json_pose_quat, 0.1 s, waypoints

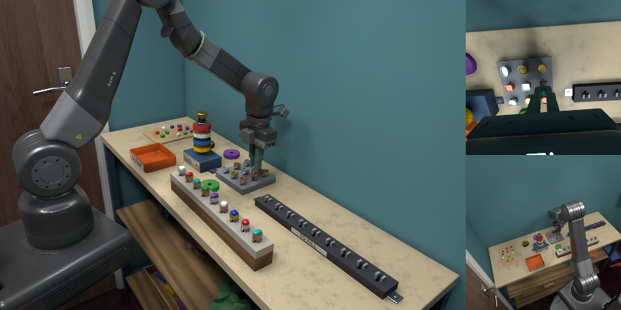R 540 -210 71, 0 0 -100, -24 -97 0, 10. Base. Camera -222 -729 541, 71 56 -43, 63 -78 3
{"arm": {"position": [0.540, -0.210, 0.071], "rotation": [0.002, -0.993, 0.119, 0.001], "gripper": 0.010}, "base": [0.000, 0.000, 0.000]}

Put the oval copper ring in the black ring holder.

{"arm": {"position": [0.523, -0.236, 0.111], "rotation": [-0.002, -0.992, 0.124, 0.000], "gripper": 0.000}, "base": [0.000, 0.001, 0.000]}
